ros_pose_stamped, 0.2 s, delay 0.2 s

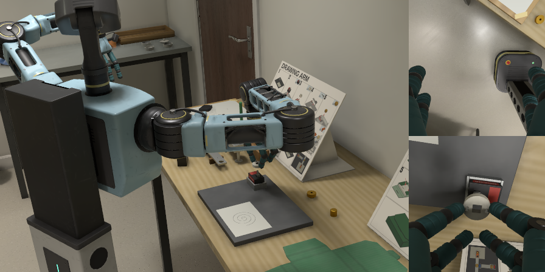R 442 -218 104, 8 -3 -100, 38 92 0, 27, tips 19 -21 131, 19 22 131, -19 10 128, -19 -12 129. L 406 428 289, 0 0 -100, 0 -100 0, 112, tips 19 66 131, 19 -66 131, -19 -66 131, -19 66 131. Base. Camera -742 -1055 830, 68 61 -40, 64 -76 -8
right_pose: {position: {x: 0.4415, y: -0.2178, z: 0.1042}, orientation: {x: 0.195, y: 0.980, z: -0.006, w: 0.043}}
right_gripper: {position: 0.0267}
right_thumb: {thumb_x: 0.0186, thumb_y: -0.0213, thumb_z: 0.1306}
right_index: {index_x: 0.0186, index_y: 0.0216, index_z: 0.1310}
right_middle: {middle_x: -0.0186, middle_y: 0.0104, middle_z: 0.1284}
right_ring: {ring_x: -0.0186, ring_y: -0.0122, ring_z: 0.1286}
left_pose: {position: {x: 0.4062, y: 0.4277, z: 0.2893}, orientation: {x: 1.000, y: 0.001, z: -0.001, w: 0.001}}
left_gripper: {position: 0.1117}
left_thumb: {thumb_x: 0.0186, thumb_y: 0.0661, thumb_z: 0.1310}
left_index: {index_x: 0.0186, index_y: -0.0661, index_z: 0.1310}
left_middle: {middle_x: -0.0186, middle_y: -0.0661, middle_z: 0.1310}
left_ring: {ring_x: -0.0186, ring_y: 0.0662, ring_z: 0.1310}
base: {forward: 0.0000, left: 0.0000, turn_left: 0.000}

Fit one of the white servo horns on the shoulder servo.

right_pose: {position: {x: 0.4402, y: -0.2177, z: 0.0821}, orientation: {x: 0.195, y: 0.980, z: -0.005, w: 0.046}}
right_gripper: {position: 0.0121}
right_thumb: {thumb_x: 0.0186, thumb_y: -0.0158, thumb_z: 0.1296}
right_index: {index_x: 0.0186, index_y: 0.0127, index_z: 0.1288}
right_middle: {middle_x: -0.0186, middle_y: 0.0103, middle_z: 0.1284}
right_ring: {ring_x: -0.0186, ring_y: -0.0119, ring_z: 0.1292}
left_pose: {position: {x: 0.4060, y: 0.4275, z: 0.2895}, orientation: {x: 1.000, y: 0.001, z: 0.000, w: 0.001}}
